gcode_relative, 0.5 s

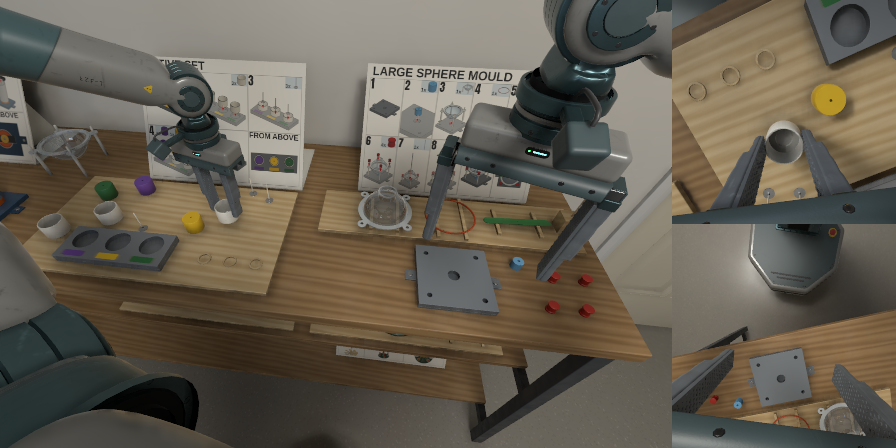R 443 -4 1097, 0 0 -100, 0 100 0, 128. L 470 496 925, 0 0 -100, -9 100 0, 47. Base. Camera 127 40 1406, 61 32 -72, 47 -88 0

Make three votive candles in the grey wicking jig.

T1 G91 G1 X-0.3 Y0.3 Z0.1
T2 G91 G1 X-46.0 Y30.5 Z23.2 A-0.1 B0.1 C2.4 S41.2
